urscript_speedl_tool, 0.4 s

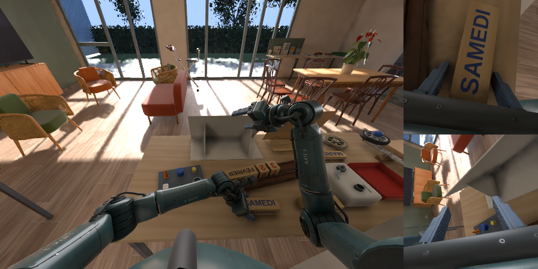R 155 274 450, -51 52 68, 72 70 1, 73. L 191 563 255, 60 80 0, 1 -1 -100, 73. Base. Camera 585, 0 61 79, 100 0 0

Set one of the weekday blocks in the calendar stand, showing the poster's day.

speedl(in_tool([0.000, 0.000, 0.000, 0.00, 0.00, 0.00]), a=5) # right
rq_move(87) # right
speedl(in_tool([0.000, 0.000, 0.000, 0.00, 0.00, 0.00]), a=5) # left
rq_move(199) # left
set_base([0.000, 0.000, 0.000])
